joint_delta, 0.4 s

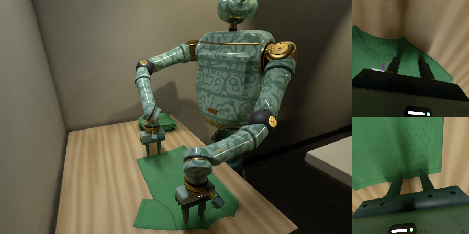R joints 82 18 -118 80 -116 67 -24, 461 -100 28, 0 0 -100, 96 -29 0, 44. L joints 50 15 -30 48 64 -104 -64, 571 268 27, 1 0 -100, 96 -29 1, 44. Torso joints 394. Base. Camera 898 546 560, -61 -68 -40, -74 67 0

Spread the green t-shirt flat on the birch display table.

R491496499490498494500500 L502496496483492519488500 B500500500
